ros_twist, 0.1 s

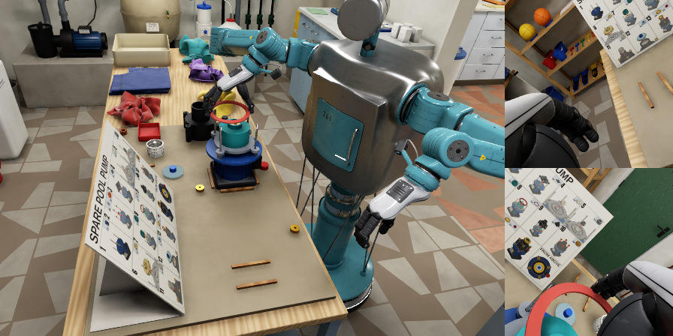R 469 -140 255, 3 -1 -100, 94 -34 3, 96, tips 14 -21 118, 21 108 123, 5 109 124. L 431 391 212, 0 0 -100, -100 1 0, 47, tips 15 -16 125, 24 -78 126, 7 -78 125. Base. Camera 954 649 735, -48 -65 -59, -83 55 7

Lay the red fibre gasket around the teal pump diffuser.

right_twist: {linear: {x: -0.042, y: 0.023, z: -0.011}, angular: {x: 0.00, y: 0.00, z: 0.00}}
right_gripper: {position: 0.096}
right_thumb: {thumb_x: 0.005, thumb_y: -0.009, thumb_z: -0.002}
right_index: {index_x: 0.000, index_y: 0.000, index_z: 0.000}
right_middle: {middle_x: 0.000, middle_y: 0.000, middle_z: 0.000}
left_twist: {linear: {x: 0.000, y: 0.000, z: 0.000}, angular: {x: 0.00, y: 0.00, z: 0.00}}
left_gripper: {position: 0.047}
left_thumb: {thumb_x: 0.000, thumb_y: 0.000, thumb_z: 0.000}
left_index: {index_x: 0.000, index_y: 0.000, index_z: 0.000}
left_middle: {middle_x: 0.000, middle_y: 0.000, middle_z: 0.000}
cmd_vel: {linear: {x: 0.000, y: 0.000}, angular: {z: 0.00}}
